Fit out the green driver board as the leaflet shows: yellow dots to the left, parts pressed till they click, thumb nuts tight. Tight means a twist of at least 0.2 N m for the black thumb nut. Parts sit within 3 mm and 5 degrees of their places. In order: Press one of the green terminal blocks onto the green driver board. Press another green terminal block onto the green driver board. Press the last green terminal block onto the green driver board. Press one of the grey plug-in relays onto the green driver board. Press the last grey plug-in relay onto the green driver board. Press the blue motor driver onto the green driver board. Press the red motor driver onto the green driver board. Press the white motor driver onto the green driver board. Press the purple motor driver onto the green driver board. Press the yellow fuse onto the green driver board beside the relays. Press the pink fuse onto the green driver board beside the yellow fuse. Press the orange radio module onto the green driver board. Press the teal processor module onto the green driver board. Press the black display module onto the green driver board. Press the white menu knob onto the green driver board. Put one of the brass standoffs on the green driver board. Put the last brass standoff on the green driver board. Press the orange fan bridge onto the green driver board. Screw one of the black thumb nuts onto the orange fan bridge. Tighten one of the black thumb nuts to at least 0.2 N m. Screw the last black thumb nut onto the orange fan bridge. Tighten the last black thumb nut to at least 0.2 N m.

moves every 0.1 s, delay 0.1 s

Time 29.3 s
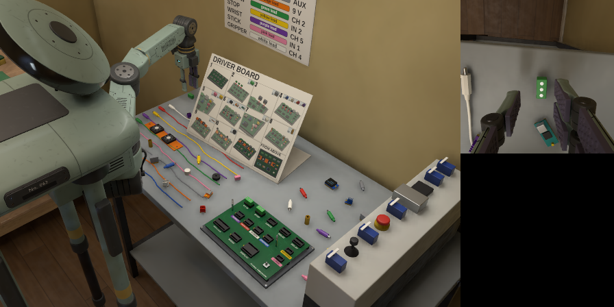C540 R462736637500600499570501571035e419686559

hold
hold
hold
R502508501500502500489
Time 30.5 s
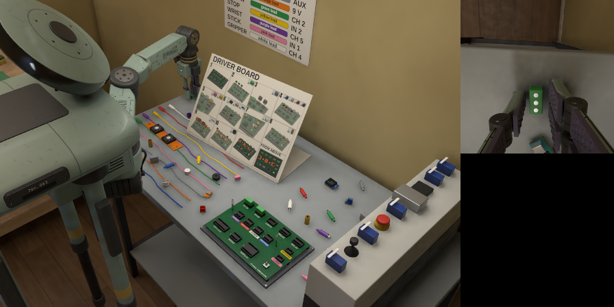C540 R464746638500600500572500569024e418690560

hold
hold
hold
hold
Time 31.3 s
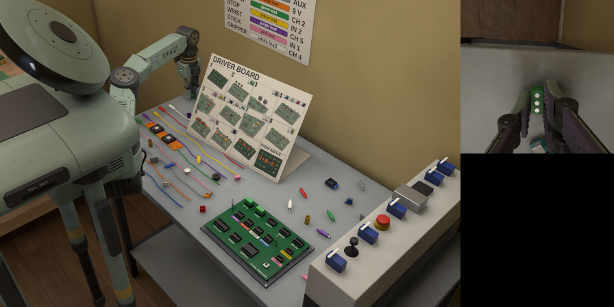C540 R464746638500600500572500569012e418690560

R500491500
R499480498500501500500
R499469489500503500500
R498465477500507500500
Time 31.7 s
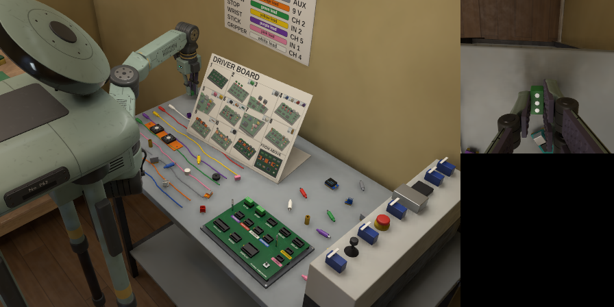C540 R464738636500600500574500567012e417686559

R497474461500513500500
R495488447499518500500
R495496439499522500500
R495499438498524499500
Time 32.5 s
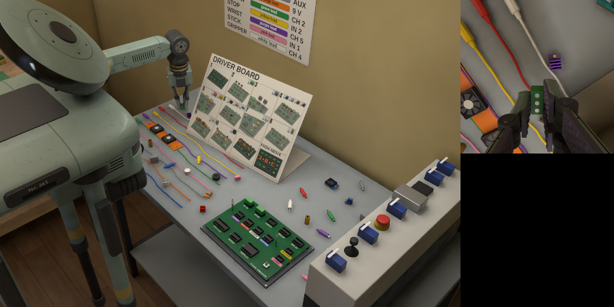C540 R459731592500600502599500513012e384677544

R514500440498532500500
R519500440498533500500
R525500441499535500500
R529500444499535500500
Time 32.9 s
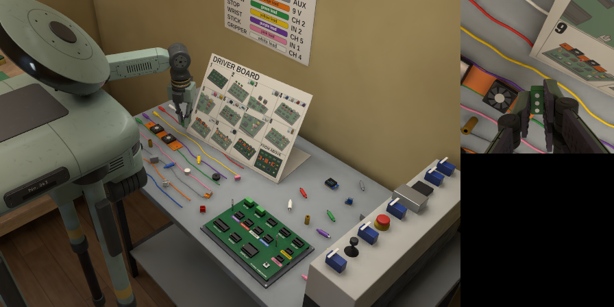C540 R464731566500600501594501466012e377677540

R534500447498535500500
R537500449498535500500
R539500449499536500500
R540500449499536499500e542504525
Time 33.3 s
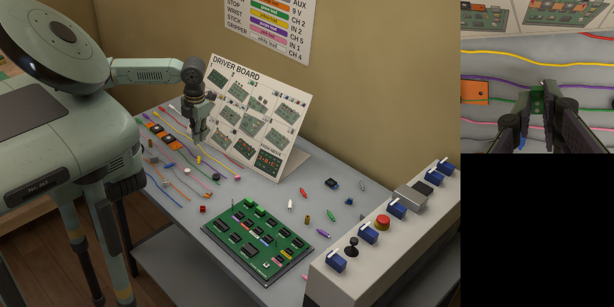C540 R477731543499600501565501424012e385677545

R539500450499535499500e548504524
R539501450499535499500
R539500450499534499500
R540500450499533500500
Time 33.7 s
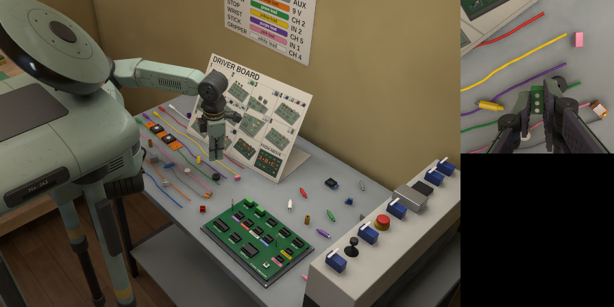C540 R492731521500600501519501402012e406678554

R540500450499532500500
R539500450499531499500
R539499449499530499500
R538500451500528499500
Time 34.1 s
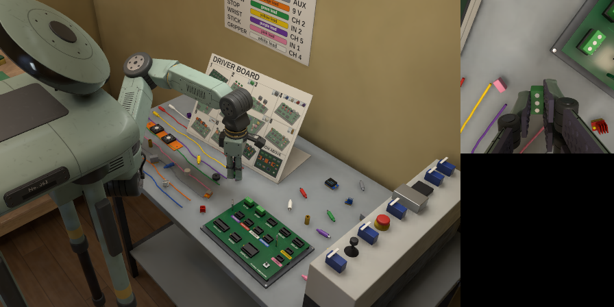C540 R508731498500600500472500404012e435676556

R540500450500527499500
R539500451499525499500
R537501453499522499500
R533503457500519499500
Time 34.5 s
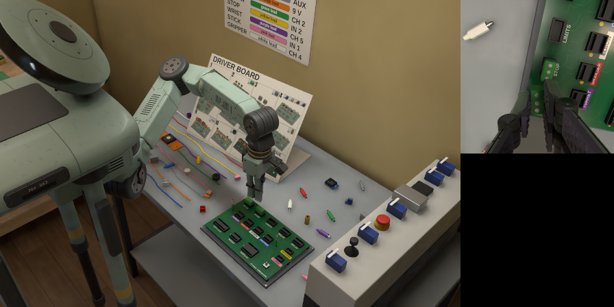C540 R524731476499600500437500422012e464675548

R525507468500513499500
R517510479499507499500
R509511490499503499500
R504509496
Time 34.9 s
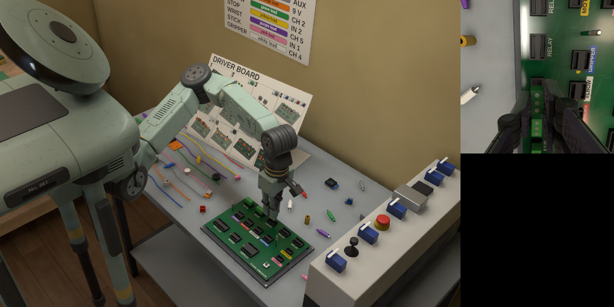C540 R533734463500600500425500434012e481676538

R501506499
hold
hold
hold
R499503502
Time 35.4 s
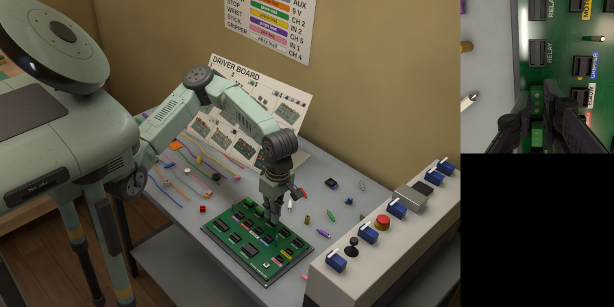C540 R533736463500600500424500434012e482677538

R497506504500501501500
R497508504
R497508503
R499508501
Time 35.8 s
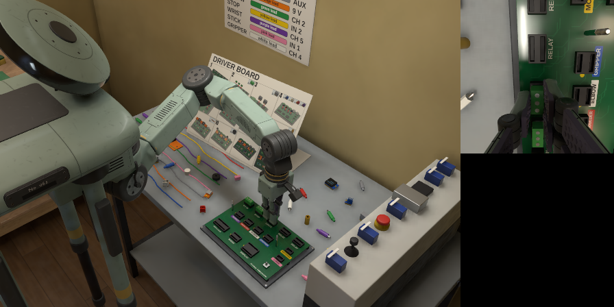C540 R532738464500600500424499435012e481678539

R500507500
R500508500
R500510500501500500500
R500511500
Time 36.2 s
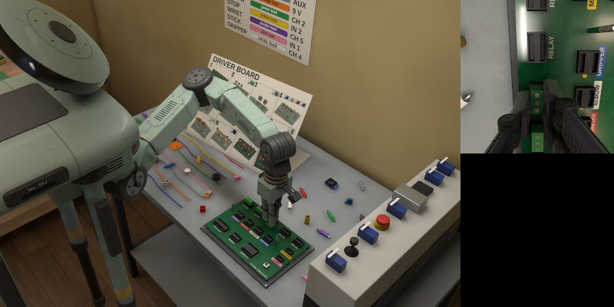C540 R532740464500600500424500435012e481679539

R500511500
R500512501
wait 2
R500505500
R500500500
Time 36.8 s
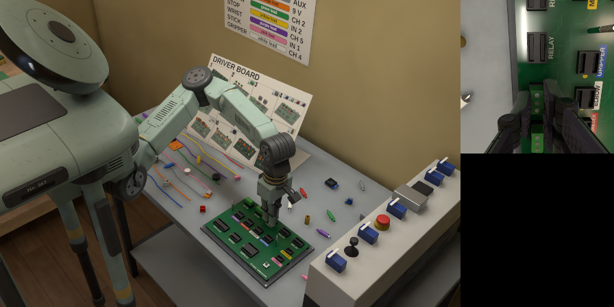C540 R532740464500600500424500435012e481679539

R500498500
hold
hold
R500498500500500500510
R500498500500500500508
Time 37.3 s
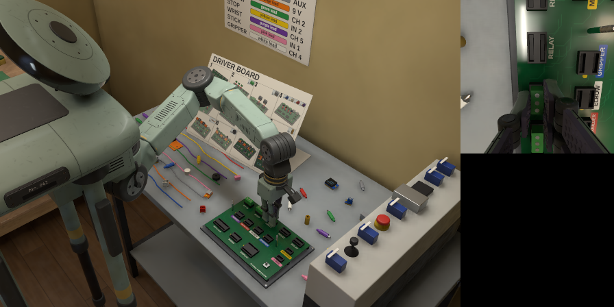C540 R532740464500600500424500435012e481679539

hold
hold
hold
hold
R500491500500500500517
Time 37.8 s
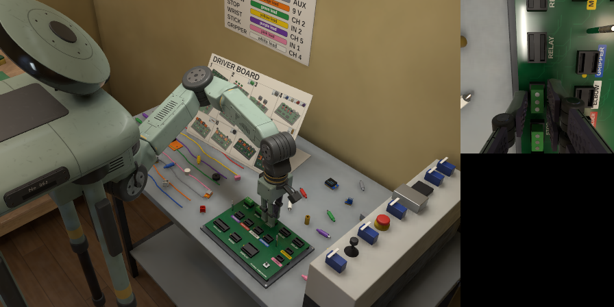C540 R532740464500600500424500435020e481679539

R499481501e498495499
R491471507500498500500e488491504
R480468515500495500500
R465478525500490500500
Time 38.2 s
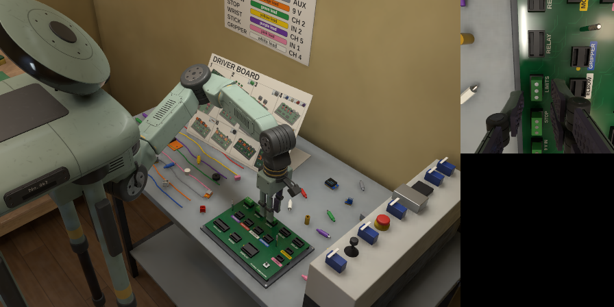C540 R529730466500600500425500433036e476675541

R453493532500486501500
R447502537500483501500
R448503537500481501500
R448503536500480501500
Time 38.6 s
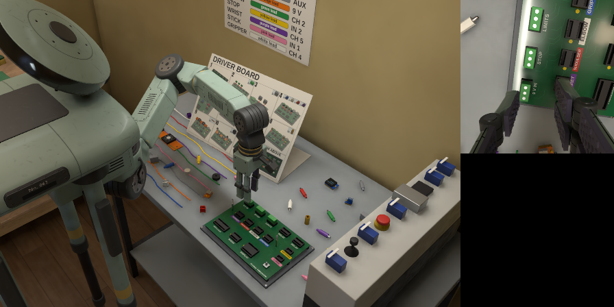C540 R513727479500600500438500421037e457674550

R447503537500479501500
R446503537500478501500
R447503537500478501500e421518499
R447503537500477501500e419521491
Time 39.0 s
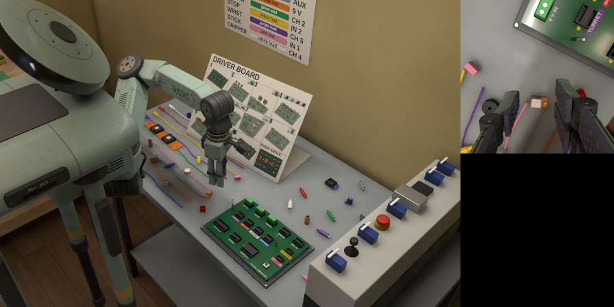C540 R492728496501600500465500407037e426677557

R447503537500478501500e420523482
R447503537500478501500e423526474
R446502537500479501500e422518461
R447502537500480501500e422494441
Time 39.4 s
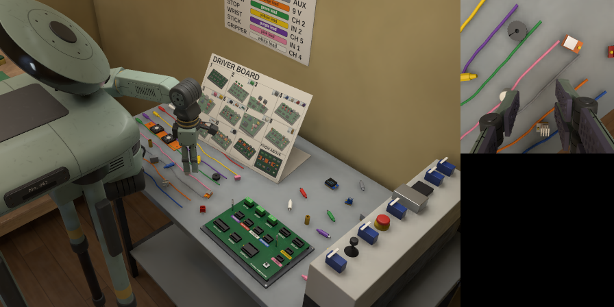C540 R470729513501600500497500400037e391688552

R447502537501481501500e428479427
R449503535501484501500e445488433
R454504532500487501500e461493443
R466508524500491501500e477499462
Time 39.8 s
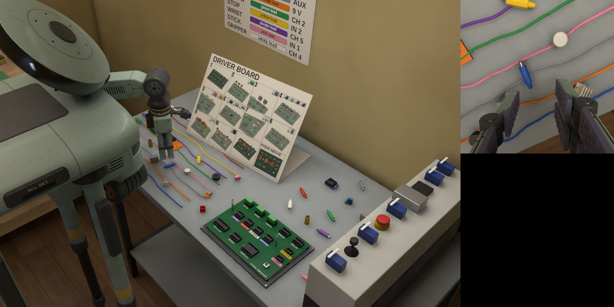C540 R446730531501600500526499403037e356685521

R477512516501494501500e486506478
R489513508
R496511503
hold
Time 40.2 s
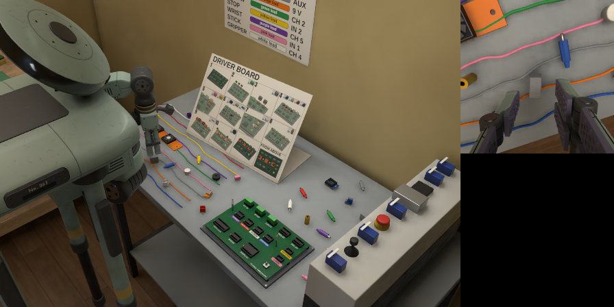C540 R438734537500600500533500406037e352688515

R500502500
hold
hold
R501505500500501500489
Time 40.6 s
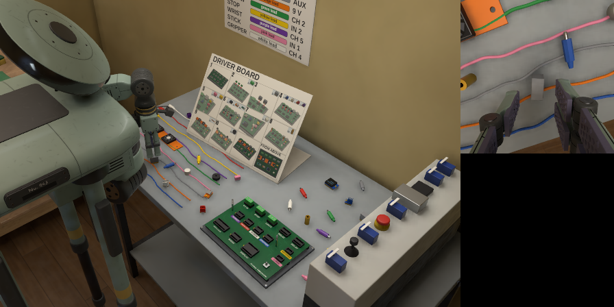C540 R438736537500600500533500406037e351688515

R501511501500503500500
R501516501500503500500
R501518500500503500500
R501517500
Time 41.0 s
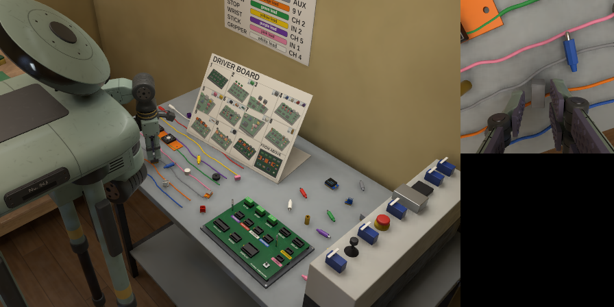C540 R438741538500600500529500404026e351691516

R500513500
R500506500
R500502500
hold
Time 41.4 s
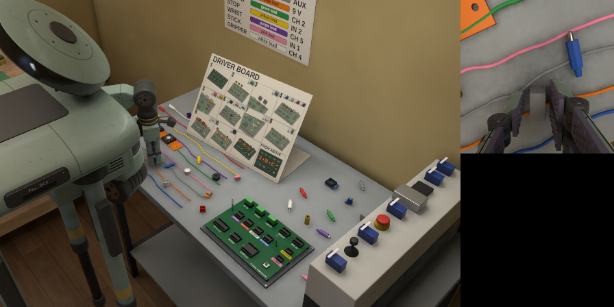C540 R438745538500600500528500404026e351693517

R500500500500500500480
hold
hold
hold
hold
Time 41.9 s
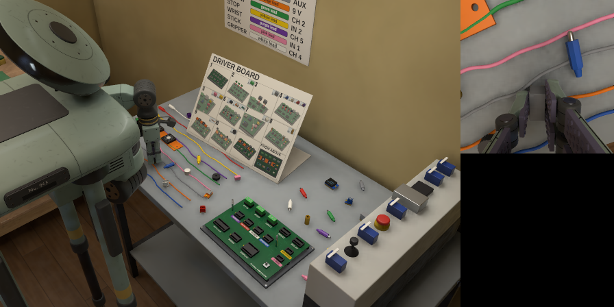C540 R438745538500600500528500404015e351693517

hold
hold
hold
hold
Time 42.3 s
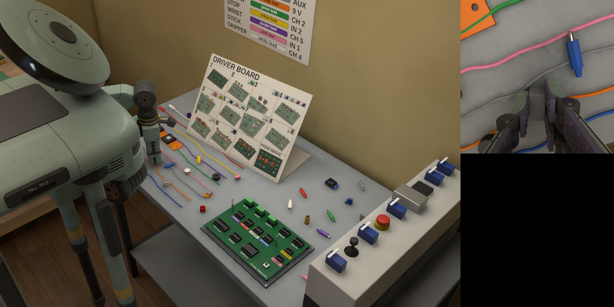C540 R438745538500600500528500404014e351693517

hold
R500490500
R501479499
R506466495500501500500
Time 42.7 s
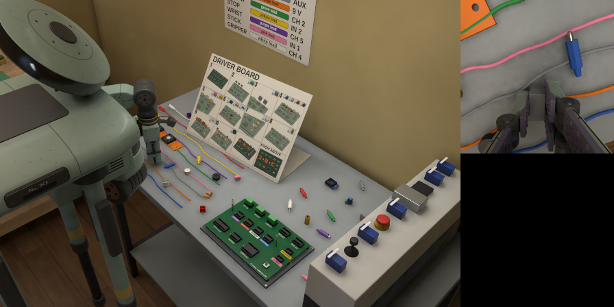C540 R438744538500600500528500404014e351693517

R515459489499503500500
R530466479499506500500
R543481468499511500500
R550493463500514500500
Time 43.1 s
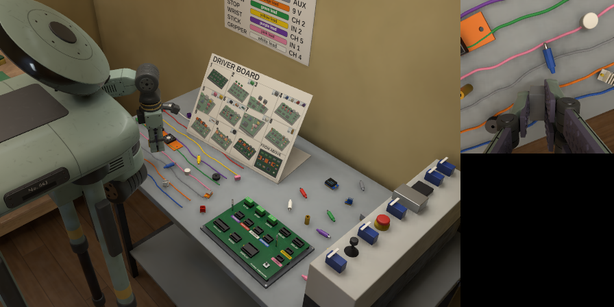C540 R445729532500600500524500403014e357683521

R553499461500515499500
R552502461499516499500e561486550
R552503460499518499500e570488548
R553503461499519499500
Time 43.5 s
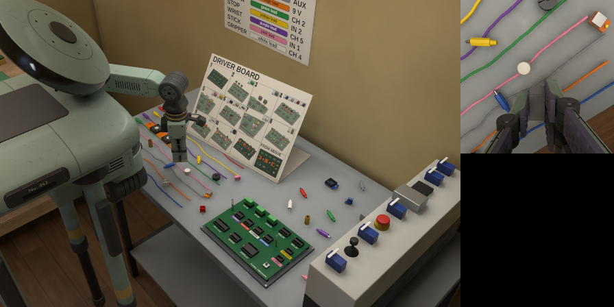C540 R466727515499600501502501400014e380672539

R553503460499519499500
R553502460499519499500e584491523
R552502462499519499500e592516527
R551502463499519499500e598537524
